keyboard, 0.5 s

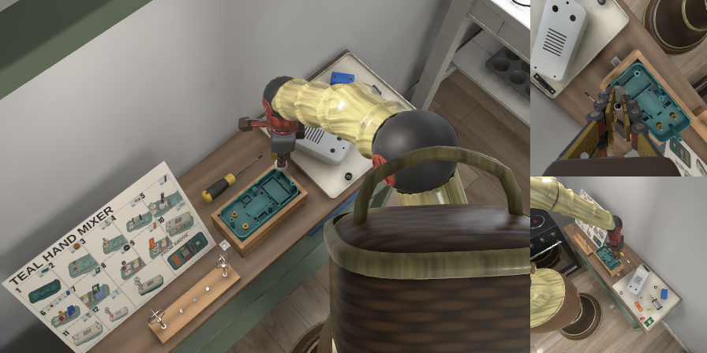R 30 1239 607, 0 100 2, 1 2 -100, 9. Base. Camera 1439, -1 91 41, 100 1 0

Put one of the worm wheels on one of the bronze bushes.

> a64 f10 s96 x2
